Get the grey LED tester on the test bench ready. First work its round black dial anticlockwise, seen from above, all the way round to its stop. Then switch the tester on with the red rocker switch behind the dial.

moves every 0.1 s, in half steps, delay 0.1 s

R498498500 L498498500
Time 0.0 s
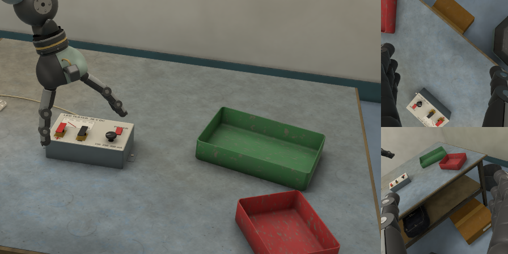C533 R475655373550524583578530445126t500425645i523574647m500574647r477574647e373631273 L458665503536592486415527456126t500576645i523426647m500426647r477426647e367608550

L498500504502502500500t500496500i500504500m500504500r500504500
L498502512504504500500t500492500i500508500m500508500r500508500
L499508528508510502500t500490500i500510500m500510500r500510500
L499512544512516504500t500489500i500510500m500510500r500510500
L500518560516522506500t500491500i500510500m500510500r500510500
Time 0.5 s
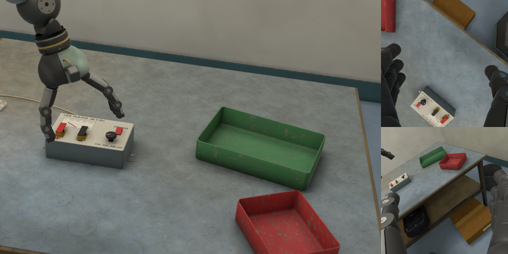C533 R475655373550524583578530444126t500425645i523574647m500574647r477574647e373631273 L459667509534593489411528464111t500565645i523437647m500437647r477437647e367607550

L500522568518526506500t500493500i500510500m500510500r500510500
L500526572520528505500t500494500i500511500m500511500r500511500
L500526574522526505500t500494500i500511500m500511500r500511500
L500526574522526505500t500493500i500511500m500511500r500511500
L500526572522528505500t500492499i500511500m500511500r500511500
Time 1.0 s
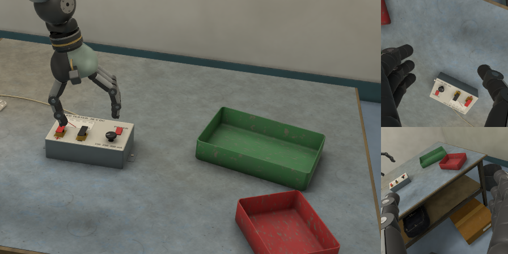C533 R475655374550524583578530444126t500425645i523574647m500574647r477574647e373631273 L459674529527596499404527492086t500556646i523453647m500453647r477453647e367604548

L500528570522528505500t500491499i500505500m500505500r500505500
L500528570522528505500t500491500i500505500m500505500r500505500
L500530570520528505500t500490500i500504500m500504500r500504500
L498532570522528505500t500499500i500501500m500501500r500501500
L498534570522528505500t500492499i500506499m500506499r500506499
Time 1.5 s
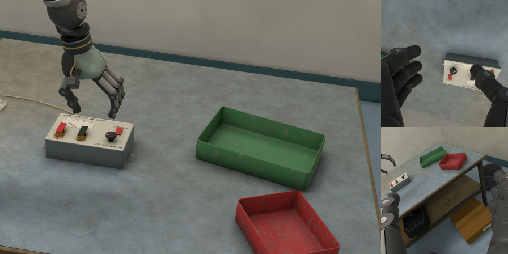C533 R475655374550524583578530444126t500425645i523574647m500574647r477574647e373631273 L460683548523597511405521522067t500545645i523461647m500461647r477461647e370603548

L500536570522528505500t500499500i500501500m500501500r500501500e512492498
L500538566522528503500t500496500e512496500
L498538564522526505500t500494500i500502500m500502500r500502500
L500542562520526505500t500483498i500508499m500508499r500508499
L500546560520528505500t500498500i500499500m500499500r500499500
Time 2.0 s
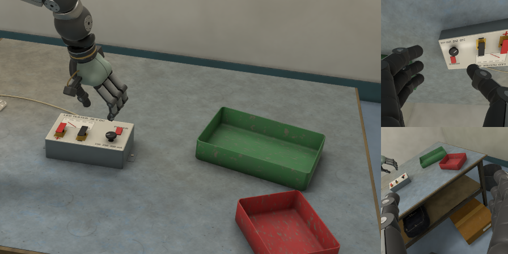C533 R475655374550524583578530444126t500425645i523574647m500574647r477574647e373631273 L461694567523594524413509549055t500537645i523465646m500465646r477465646e373603548

L499546552520526503500i500497500m500497500r500497500
L499544542518522504500
L497534530514518504500
L496524518510512502500
L498512508506506500500
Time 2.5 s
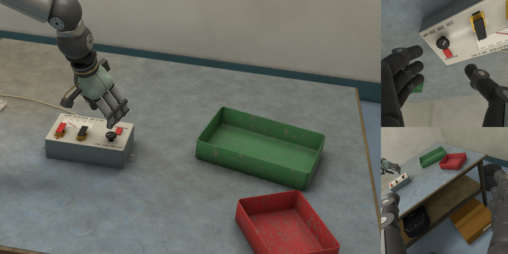C533 R475655374550524583578530444126t500425645i523574647m500574647r477574647e373631273 L461704578525591533424497565059t500539645i523462646m500462646r477462646e376606550

hold
hold
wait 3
L496496498
hold
L496496498
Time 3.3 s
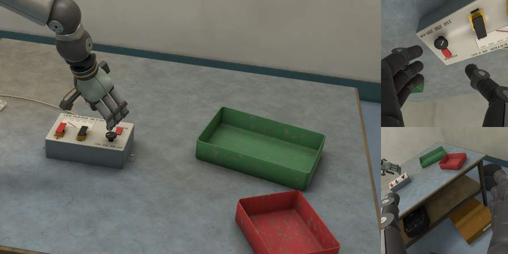C533 R475655374550524583578530444126t500425645i523574647m500574647r477574647e373631273 L461705578525591534425497566059t500539645i523462646m500462646r477462646e376606550

hold
hold
L502504504490500506500t500498500i500502500m500502500r500502500
L508512508480500515500t500494500i500505500m500505500r500505500
L516526512476500517500t500491500i500509500m500509500r500509500
L516538512476500519500t500495500i500506500m500506500r500506500
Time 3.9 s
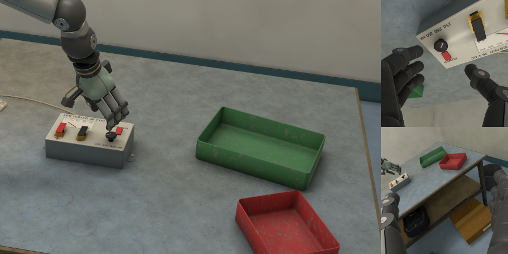C533 R475655373550524583578530444126t500425645i523574647m500574647r477574647e373631273 L462707579519595525425498566054t500536645i523465646m500465646r477465646e382609552

L514542512478500519500t500495500i500505500m500505500r500505500
L510542510478500517500t500498500i500501500m500501500r500501500
L506538506478500517500t500491498i500504499m500504499r500504499
L502532504478500515500t500498500i500501500m500501500r500501500
L500520500486500508500t500496499i500502500m500502500r500502500
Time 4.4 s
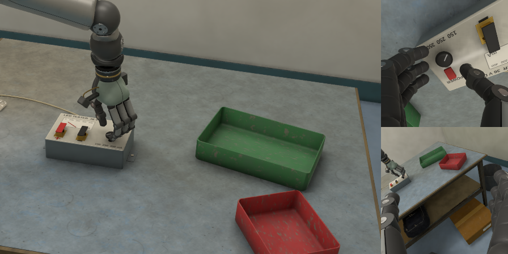C533 R475655374550524583578530444126t500425645i523574647m500574647r477574647e372631273 L465718581503600504425500566039t500528645i523471646m500471646r477471646e398622555

L498510498t500488497i500506499m500506499r500507499
L498502498t500499500i500501500m500501500r500501500
Lt500498501i500503501m500503501r500503501
Lt500498502i500504501m500504501r500504501
Lt500497501i500509500m500509500r500508500
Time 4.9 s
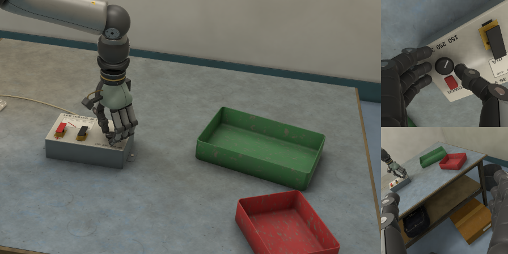C533 R475655374550524583578530444126t500425645i523574647m500574647r477574647e372631273 L465721581500600500425500566032t500524644i523475647m500475647r477475647e399623555

Lt500496500i500505500m500505500r500505500
L496498498t500495500i500505500m500505500r500505500
Lt500497500i500501500m500502500r500501500
Lt500485494i500507497m500509497r500507497
Lt500474487i500513495m500516494r500513495
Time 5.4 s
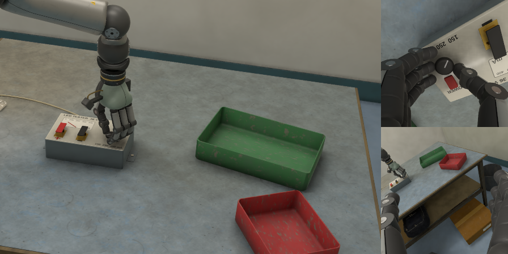C533 R475655374550524583578530444126t500425645i523574647m500574647r477574647e373631273 L465721581501600500425500566023t500521645i523482647m500479647r477482647e399623555

Lt500470483i500515494m500519492r500515494
L500498496500490500500t500474485i500510496r500510496
L502500494500476500500t500477488i500506498m500523491r500506498
L502500494500452500500t500481491i500502500m500524491r500501500
L502500494500422500500t500482492i500500501m500524492r500499501e502510502
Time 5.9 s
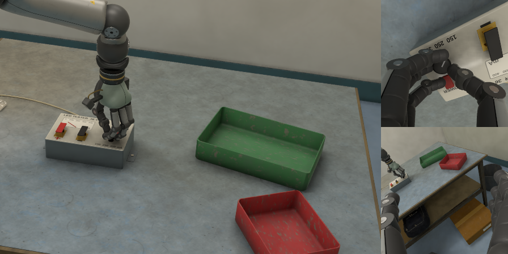C533 R475655374550524583578530444126t500425645i523574647m500574647r477574647e373631273 L464721582500600500417500556017t500513642i523497641m500478647r477497641e399624556

R498500498 L502500494500418500500t500484493i500498501m500522492e504504500
L504502494500440498500t500485493i500498501m500521493r500498501
L504502496500460498500t500485494i500497501m500519493r500497501
L504502496500464498500t500486495i500497502m500518494r500497502e502508502
L504502496498466500500t500487495m500516494e506498498
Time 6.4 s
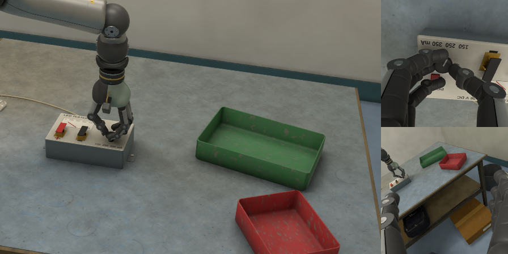C533 R475655374550524583578530444126t500425645i523574647m500574647r477574647e373631273 L464720582500600500400500504017t500515643i523495642m500480647r477495642e399625556

L504504494498466500500t500487495i500498501m500515495r500498501
L504504494500450500500t500488496i500498501m500513496r500498501
L504504494500424498500t500489496i500498501m500512496e502502500
L504504494500406498500t500490496i500498500r500498500
L506504496500402498500i500498501m500510497r500498501e502500500
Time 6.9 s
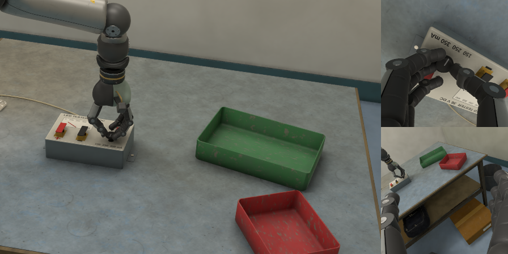C533 R475655374550524583578530444126t500425645i523574647m500574647r477574647e373631273 L464720582500600500411500454016t500516644i523492644m500482646r477492644e399625556

L508504496500410498500t500491497
L508504494500426498500t500490496
L510504494500444498500m500507498
L510506496500464498500t500491497i500499500
L512504498500480496500r500499500
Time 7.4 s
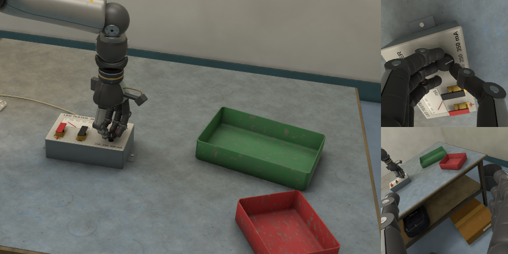C533 R475655374550524583578530444126t500425645i523574647m500574647r477574647e373631273 L463720581499600500460500408014t500516644i523490645m500484646r477490645e399627556

L512504498500492496500t500490496m500505499
hold
hold
L512504500500476498500m500506499
L512504500500456498500t500489495m500507498r500501499
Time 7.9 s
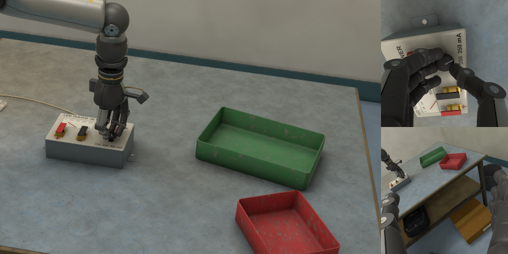C533 R475655373550524583578530444126t500425645i523574647m500574647r477574647e373631273 L463720581499600500467500406014t500516644i523490645m500484646r477489645e398627557

L512504500500462496500i500501499
L512506500500476496500
L514504502500482498500t500487495r500501500
L512504504500484498500t500485494i500502500m500509498r500502500e502522504
L512506504500484496500t500484493i500502499m500509497e494540508
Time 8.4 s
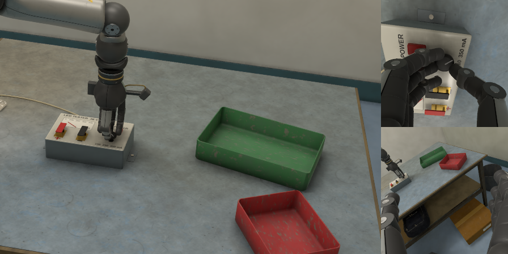C533 R475655373550524583578530445126t500425645i523574647m500574647r477574647e373631273 L463720581498600500494500400014t500515643i523491644m500484646r477491644e398630557

L514506504502488496500t500492497i500501500m500505499r500501500e496544508
R500498502 Lt500501500i500499500m500501500r500499500
L512506506i500498500m500499500r500498500
Lr500497500
L502504504t500499499i500498500r500497500
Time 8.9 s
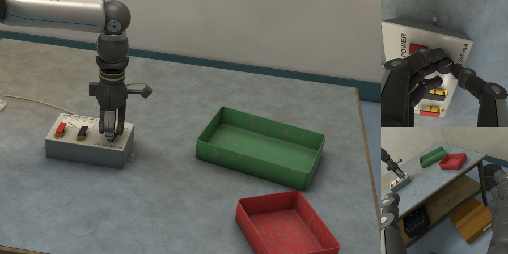C533 R475655373550524583578530444126t500425645i523574647m500574647r477574647e372631273 L465720581500600500501500400020t500519644i523491644m500481646r477491644e398635558

Lt500499499i500498500m500500499
L492500504t500502500i500494501m500496500r500494501
Lt500505500i500489502m500493500r500490502
Lt500507500i500489502r500490502
L498500500t500506501i500492502m500498501r500492502
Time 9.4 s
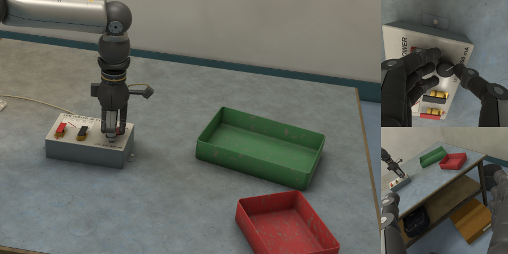C533 R475655374550524583578530445126t500425645i523574647m500574647r477574647e372631273 L465721581500600500501500400029t500524644i523483645m500477646r477483645e397635558

L500496498500500500500t500506501i500494501m500499500r500494501
L500492498t500506501i500493501m500496501r500492501
L498486498t500507500i500490500m500492500r500490500
L498480498t500509500i500489500m500490500r500489500
L498478502502502498500t500506500
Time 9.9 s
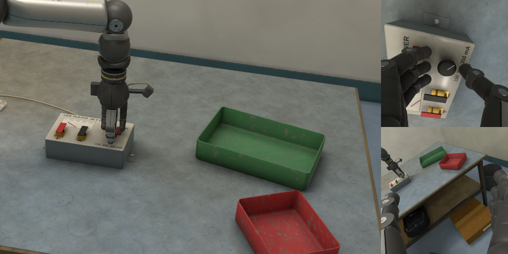C533 R475655374550524583578530444126t500425645i523574647m500574647r477574647e372631273 L465719582500600500501500400045t500532645i523471646m500470647r477470647e397634558

L498480506506506496500t500504500e492478498
L502482514514512494500m500498500e488466496
L507482524520518491500e486462494
L509484530522520489500
L509488534522520489500
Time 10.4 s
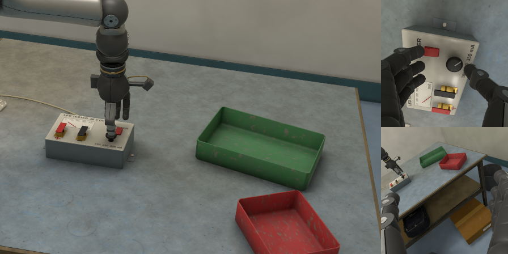C533 R475655374550524583578530444126t500425645i523574647m500574647r477574647e372631273 L467715586506599511491512401055t500537645i523465646m500464647r477465646e393626557

L509492536522520489500
L511494538522520487500e476492501
L509496536522520487500
L509500532520518489500
L507504524516514492500
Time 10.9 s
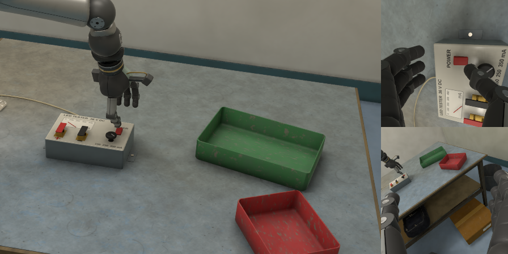C533 R475655374550524583578530444126t500425645i523574647m500574647r477574647e372631273 L470714596519594528475532409055t500537645i523465646m500464647r477465646e388623557

L502504514512510494500
L500504506508506496500
hold
hold
hold
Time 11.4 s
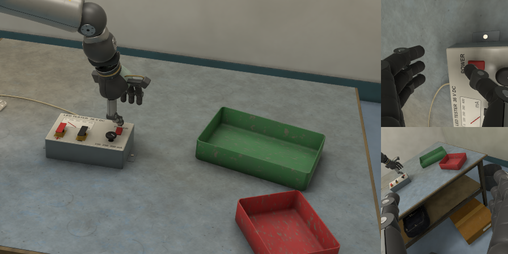C533 R475655374550524583578530444126t500425645i523574647m500574647r477574647e372631273 L472715600525591534471540413055t500537645i523465646m500464647r477465646e386622557

L498500498
L500502500
L502506500
L500508500
L498508500
L498508500
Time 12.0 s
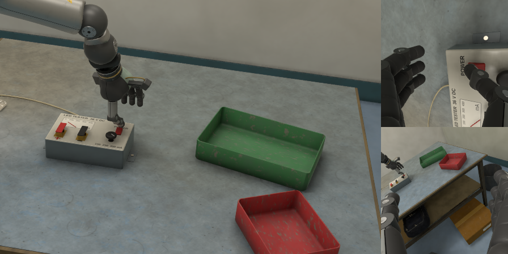C533 R475655374550524583578530444126t500425645i523574647m500574647r477574647e372631273 L472717600525591534471540413055t500537645i523465646m500464647r477465646e387623557

L498508498
L498512498
L500514500
L500518502t500503501
L500522504t500504501
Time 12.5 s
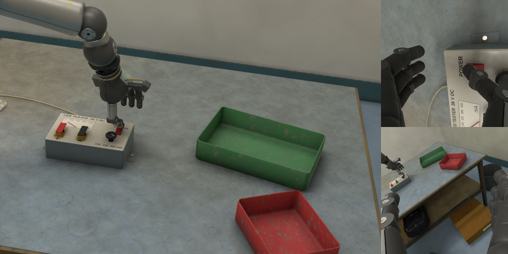C533 R475655373550524583578530445126t500425645i523574647m500574647r477574647e372631273 L472717599525591533471540413052t500534644i523465646m500464647r477465646e388624557

L500524504t500505501
L500526504t500507502
hold
Lt500509503
Lt500511503
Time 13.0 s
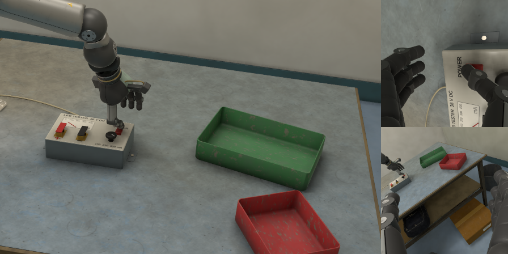C533 R475655373550524583578530445126t500425645i523574647m500574647r477574647e373631273 L472719600525591533471539413050t500532643i523465646m500464647r477465646e388625557

Lt500513503
L498512500t500514502
L498506500t500515502
L498488496t500516502
L496466492t500516502
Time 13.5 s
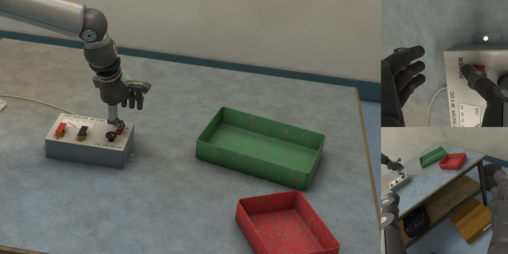C533 R475655373550524583578530444126t500425645i523574647m500574647r477574647e372631273 L472718600525591533471540413052t500534645i523465646m500464647r477465646e387624557

L492444488t500513501
L490430488t500500499
L488428486t500493499
L486428484t500491499
L486440484
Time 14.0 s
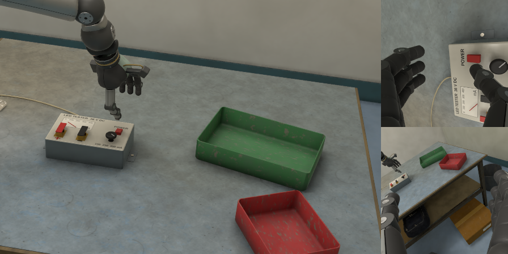C533 R475655373550524583578530444126t500425645i523574647m500574647r477574647e372631273 L470703597525591534471540413061t500543646i523465646m500464647r477465646e382617555

L488456488
L492474492
hold
hold
hold
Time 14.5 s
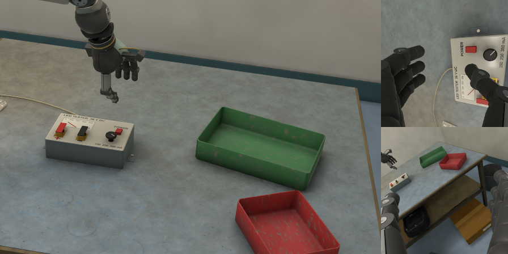C533 R475655374550524583578530444126t500425645i523574647m500574647r477574647e372631273 L468695595525591534471540413057t500539645i523465646m500464647r477465646e380614554

L498498498
hold
hold
hold
hold
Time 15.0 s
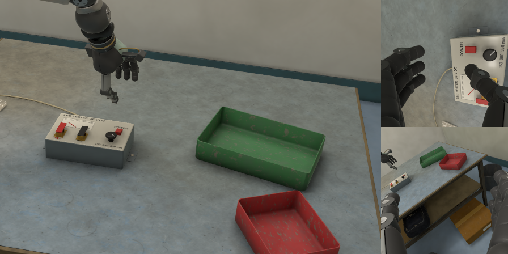C533 R475655374550524583578530444126t500425645i523574647m500574647r477574647e372631273 L468695595525591534471540413057t500539645i523465646m500464647r477465646e380614554

hold
hold
hold
hold
hold
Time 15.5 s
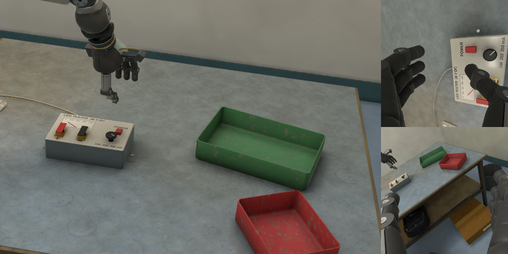C533 R475655374550524583578530444126t500425645i523574647m500574647r477574647e372631273 L468695595525591534471540413057t500539645i523465646m500464647r477465646e380614554

done
